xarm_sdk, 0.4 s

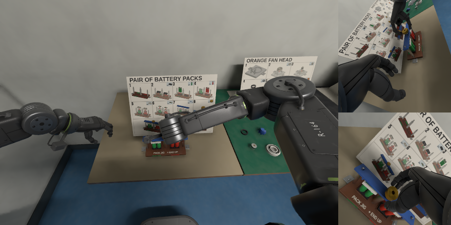R 442 -8 117, 0 -1 -100, 99 10 0, 37, tips 11 15 104, 20 65 105, 5 65 105, -8 35 49, -18 35 44. L 422 234 157, 0 0 -100, -57 82 0, 40, tips 12 -13 104, 19 -66 105, 5 -66 105, -8 -34 55, -18 -33 50. Base. Camera 133 -4 597, 68 -4 -74, -7 -100 0
right.set_servo_cartesian([441.8, -7.5, 117.3, -179.9, 0.4, 96.0])
right.set_gripper_position(391)
right.move_thumb(11.3, 15.5, 104.4)
right.move_index(19.9, 65.0, 105.1)
right.move_middle(4.8, 65.3, 105.4)
right.move_ring(-8.4, 35.4, 48.5)
right.move_little(-18.4, 34.7, 43.8)
left.set_servo_cartesian([422.2, 233.6, 157.4, 180.0, 0.2, -145.0])
left.set_gripper_position(425)
left.move_thumb(12.0, -12.9, 104.2)
left.move_index(19.4, -65.7, 105.2)
left.move_middle(4.9, -66.0, 104.9)
left.move_ring(-8.4, -33.6, 55.2)
left.move_little(-18.0, -32.5, 50.1)
base.move(0.0, 0.0, 0.0)

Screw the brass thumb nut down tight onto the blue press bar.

right.set_servo_cartesian([438.9, -15.0, 116.2, -179.9, 0.2, 96.0])
right.set_gripper_position(443)
right.move_thumb(11.9, 12.1, 104.4)
right.move_index(19.9, 66.7, 105.1)
right.move_middle(4.8, 66.8, 105.4)
right.move_ring(-8.4, 34.4, 53.9)
right.move_little(-17.1, 32.1, 48.5)
left.set_servo_cartesian([422.1, 233.7, 157.3, 180.0, 0.2, -145.0])
left.move_thumb(12.1, -12.8, 104.2)
left.move_ring(-8.3, -33.9, 55.7)
left.move_little(-17.6, -32.7, 49.3)
base.move(0.1, 0.0, 0.0)
